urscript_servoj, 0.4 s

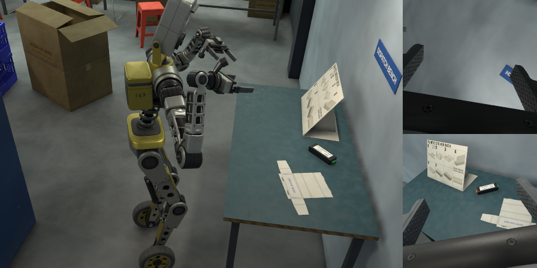R joints 6 69 72 136 -78 92 20, 297 -342 514, 91 28 -30, 30 -95 3, 110. L joints 40 42 -9 135 -86 67 16, 363 77 421, 32 -92 -24, 87 39 -31, 110. Torso joints 446. Base. Camera -210 -1652 1257, 22 79 -58, 97 -23 5
servoj([0.1019, 1.2051, 1.2493, 2.3694, -1.3644, 1.5974, 0.3559]) # right
rq_move(0) # right
servoj([0.7044, 0.7379, -0.1516, 2.3607, -1.5008, 1.1657, 0.2788]) # left
rq_move(0) # left
set_torso([0.446])
set_base([0.000, 0.000, 0.0000])

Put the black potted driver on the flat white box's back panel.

servoj([0.1025, 1.2047, 1.2511, 2.3694, -1.3631, 1.5993, 0.3558]) # right
servoj([0.7052, 0.7376, -0.1530, 2.3624, -1.5039, 1.1647, 0.2811]) # left
set_base([0.050, -0.006, -0.2467])
